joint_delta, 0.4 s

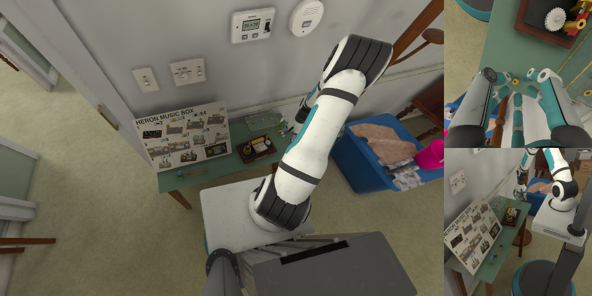R joints 41 46 106 1 28 -16, 442 -327 78, 0 1 -100, 90 -43 -1, 33, tips 0 -25 146, 23 -7 146, 15 20 146, -14 20 146, -24 -7 146. Torso joints 767. Camera 5 171 915, 46 -10 -88, -21 -98 0

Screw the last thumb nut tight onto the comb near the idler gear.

R519557439496502294499t500500500i499500500m500500500r500500500l500500500
